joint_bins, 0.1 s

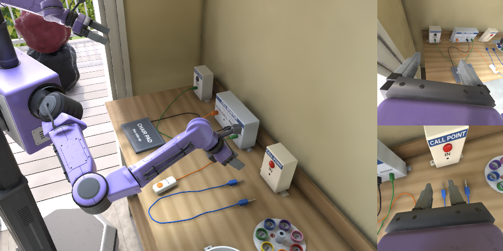R joints 131 121 64 106 39 76 -3, 415 -676 117, 58 -33 -74, -50 -87 0, 40. L joints 154 51 59 134 78 40 43, 447 30 341, 64 -58 -50, -67 -74 0, 94. Torso joints 724. Camera -265 -1040 852, 60 51 -62, 66 -75 2

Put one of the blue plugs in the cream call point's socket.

128 133 131 121 134 125 117 108 128 128 128 128 128 128 128 255 128
